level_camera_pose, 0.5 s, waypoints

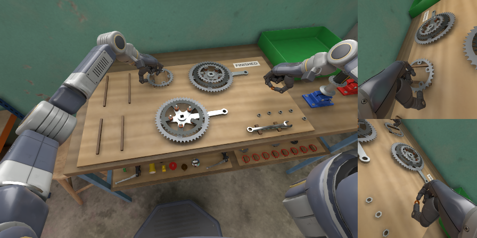R 375 479 469, 0 100 0, -60 0 80, 3, tips 17 33 107, 19 58 108, 6 44 68, -10 41 60, -22 40 55. L -120 506 555, 0 100 0, -73 0 -69, 29, tips 16 -16 107, 16 -77 107, 6 -44 74, -9 -40 66, -21 -39 59. Base. Camera 537, 0 83 56, 100 0 0
R594620367500600500440500580003t500500500i500500500m500500500r500500500l500500500 L470627389500600500427500431029t500500500i500500500m500500500r500500500l500500500 B500500500

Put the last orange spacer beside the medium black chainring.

R551617349500600500446500584000t500502498i501496498r500501499l501499500 L470626389500600500427500431029t499500500m500500499r500500499l499500500
